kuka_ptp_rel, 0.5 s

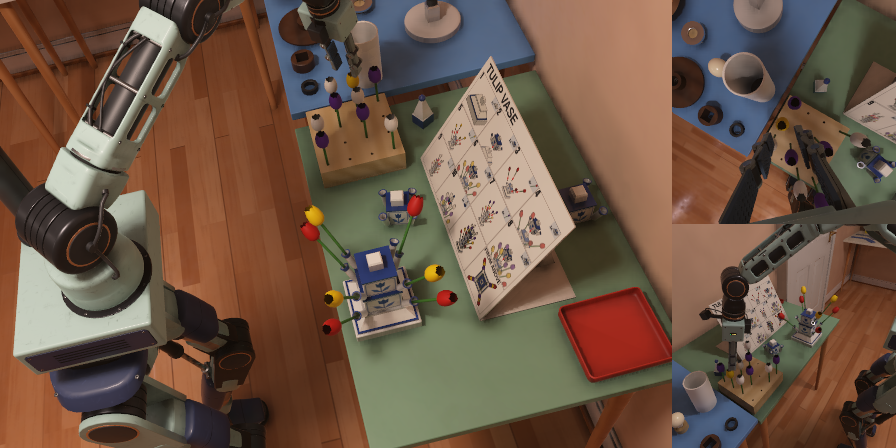R joints -39 55 11 68 -12 47 6, 512 475 151, 13 12 -98, 71 -70 1, 38. Torso joints 411. Base. Camera 407 -663 1212, 0 57 -82, 97 -19 -13

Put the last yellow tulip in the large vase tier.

PTP_REL {A1 -0.11, A2 1.24, A3 0.19, A4 -1.67, A5 -0.03, A6 0.48, A7 -0.32}
